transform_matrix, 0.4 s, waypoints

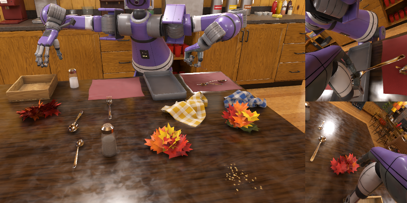R 497 -297 950, 0 0 -100, 100 0 0, 96, tips 15 -12 123, 21 106 124, 4 106 125, -13 107 122. L 245 310 895, -6 -9 -99, 58 81 -11, 7, tips 18 -31 107, 18 -61 108, 6 -43 69, -10 -41 61. Base. Camera 1397 418 1258, -87 -24 -44, -26 97 0
right matrix: 0.000 1.000 0.001 0.497 1.000 0.000 0.000 -0.297 0.000 0.001 -1.000 0.950; gripper: 0.096; thumb: 0.015 -0.012 0.123; index: 0.021 0.106 0.124; middle: 0.004 0.106 0.125; ring: -0.013 0.107 0.122
left matrix: -0.813 0.578 -0.062 0.245 0.582 0.809 -0.087 0.310 0.000 -0.107 -0.994 0.895; gripper: 0.007; thumb: 0.018 -0.031 0.107; index: 0.018 -0.061 0.108; middle: 0.006 -0.043 0.069; ring: -0.010 -0.041 0.061
base: 0.000 0.000 0.000

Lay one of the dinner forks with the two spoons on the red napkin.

left matrix: -0.456 0.879 -0.140 0.117 0.890 0.451 -0.065 0.351 0.006 -0.154 -0.988 0.842; gripper: 0.000; thumb: 0.018 -0.034 0.105; index: 0.018 -0.057 0.107; middle: 0.006 -0.043 0.068
